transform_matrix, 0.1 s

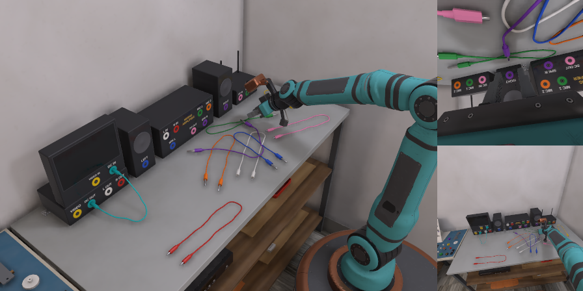R 653 -185 73, 76 -6 -65, 8 100 1, 30. Camera -19 1035 955, 46 -66 -60, -83 -56 -2
matrix: -0.646 0.082 0.759 0.653 0.060 0.997 -0.057 -0.185 -0.761 0.008 -0.649 0.073; gripper: 0.030

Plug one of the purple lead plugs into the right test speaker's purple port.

matrix: -0.646 0.115 0.754 0.654 0.077 0.993 -0.086 -0.185 -0.759 0.002 -0.651 0.067
